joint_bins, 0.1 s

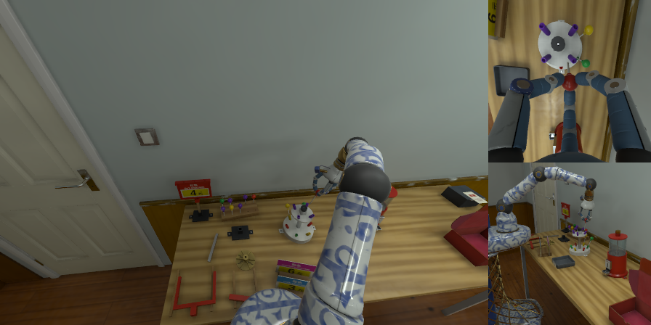R joints 36 46 0 62 16 80 -10, 546 -268 264, 4 30 -95, 87 -48 -11, 18, tips 0 -17 146, 15 9 146, -14 8 146. Torso joints 586. Base. Camera 27 140 845, 80 -9 -59, -12 -99 0

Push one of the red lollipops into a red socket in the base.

134 136 129 127 131 124 120 5 128 128 128 128 128 128 128 128 128 128 128 128 128
